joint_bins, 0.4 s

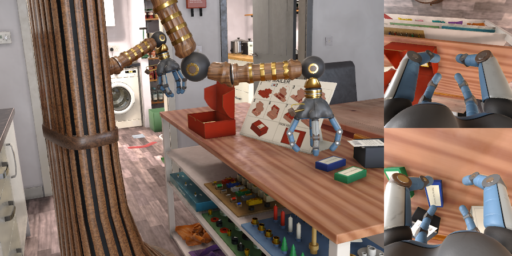R joints 33 17 19 78 -8 -91 -91, 478 -682 70, 0 -6 -100, 77 64 -4, 102, tips 0 -61 178, 60 0 179, 0 61 179, -61 0 179. L joints -8 -8 9 121 13 -103 -58, 503 199 180, 16 -19 -97, -47 85 -24, 60, tips 0 40 179, 40 0 179, 0 -39 179, -39 0 179. Torso joints 666. Base. Camera -727 -1536 512, 59 77 -24, 79 -62 -5

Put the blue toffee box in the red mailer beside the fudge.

138 145 127 102 121 140 115 134 128 128 128 128 128 128 128 128 128 128 128 128 128 128 128 128 128 128 128 78 128 128 128 128 128 128 128 128 128 128 128 128 128 128 128 128
